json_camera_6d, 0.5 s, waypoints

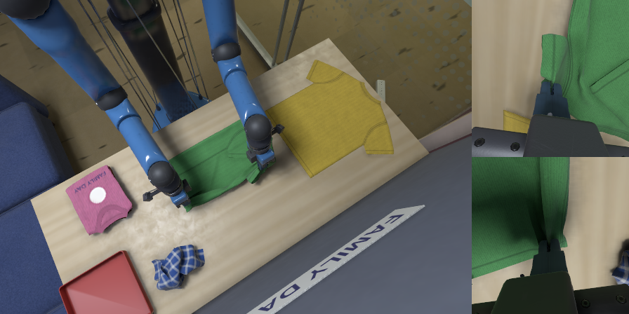R -183 162 952, 15 50 85, 50 70 -50, 3. L 94 28 934, 14 50 86, -50 -71 49, 3. Base. Camera 993, 0 -29 -96
{"right": {"position": [-0.183, 0.162, 0.952], "rotation": [0.852, -0.502, 0.147, 0.502, 0.705, -0.502], "gripper": 0.003}, "left": {"position": [0.094, 0.028, 0.934], "rotation": [-0.852, 0.501, -0.152, -0.504, -0.708, 0.495], "gripper": 0.003}, "base": [0.000, 0.000, 0.000]}

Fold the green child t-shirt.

{"right": {"position": [-0.185, 0.159, 0.951], "rotation": [0.852, -0.503, 0.146, 0.497, 0.689, -0.528], "gripper": 0.005}, "left": {"position": [0.087, 0.014, 0.929], "rotation": [-0.852, 0.502, -0.150, -0.499, -0.692, 0.521], "gripper": 0.005}, "base": [0.000, 0.000, 0.000]}
